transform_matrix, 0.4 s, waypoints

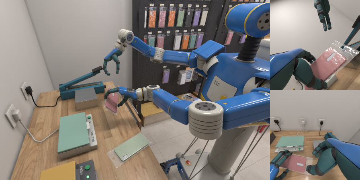R 677 -225 241, -4 53 -84, 93 -29 -23, 40, tips 15 19 124, 21 74 125, 4 74 125. L 690 -98 130, 72 -14 -68, -68 3 -73, 74, tips 16 -2 125, 21 -91 125, 4 -91 125. Base. Camera 696 537 567, -17 -84 -51, -98 19 1
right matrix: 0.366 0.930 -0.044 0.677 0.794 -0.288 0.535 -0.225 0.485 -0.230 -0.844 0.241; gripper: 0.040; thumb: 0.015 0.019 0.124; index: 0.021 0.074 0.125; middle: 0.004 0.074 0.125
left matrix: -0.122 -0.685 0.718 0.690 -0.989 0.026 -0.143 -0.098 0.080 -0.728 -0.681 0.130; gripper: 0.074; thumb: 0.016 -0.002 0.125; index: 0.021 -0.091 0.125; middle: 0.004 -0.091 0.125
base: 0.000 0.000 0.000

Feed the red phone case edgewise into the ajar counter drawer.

right matrix: 0.366 0.930 -0.043 0.679 0.794 -0.288 0.535 -0.211 0.485 -0.230 -0.844 0.231; thumb: 0.016 0.019 0.125
left matrix: -0.230 -0.422 0.877 0.686 -0.972 0.059 -0.227 -0.108 0.044 -0.905 -0.424 0.152; gripper: 0.059; thumb: 0.017 -0.018 0.125; index: 0.021 -0.081 0.126; middle: 0.004 -0.085 0.125
